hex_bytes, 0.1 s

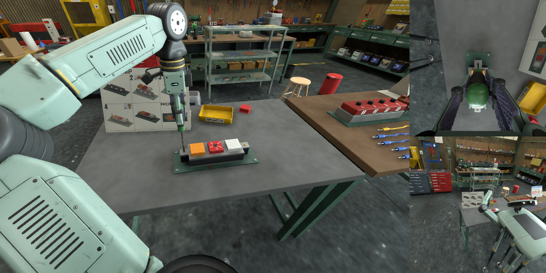R -82 277 432, 1 100 -1, -17 1 99, 31. Base. Head -7 40. Camera 496, 0 64 77, 100 0 0

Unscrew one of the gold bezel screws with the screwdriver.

8008057E07FD80083EC6D800800800800800
